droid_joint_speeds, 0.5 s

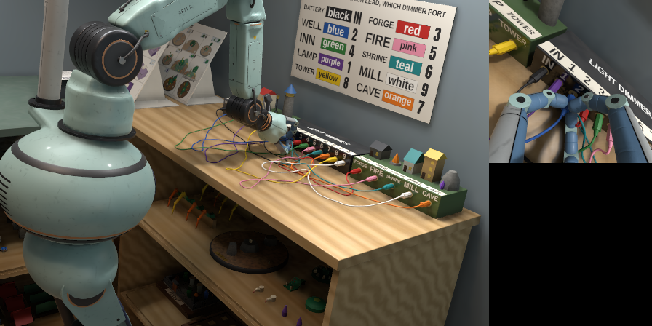R joints -8 50 118 -7 -55 86, 607 115 34, 85 23 -47, 29 -96 6, 6, tips 0 -13 133, 5 3 128, -12 8 133. Torso joints 311. Base. Camera -437 -1158 539, 54 77 -34, 84 -54 11

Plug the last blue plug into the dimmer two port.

[0.00, 0.00, 0.00, 0.00, 0.00, 0.00, 0.88, 0.000, -0.016, 0.006, 0.014, 0.008, 0.006, -0.017, 0.009, 0.007, 0.000, 0.000, 0.000, 0.000]
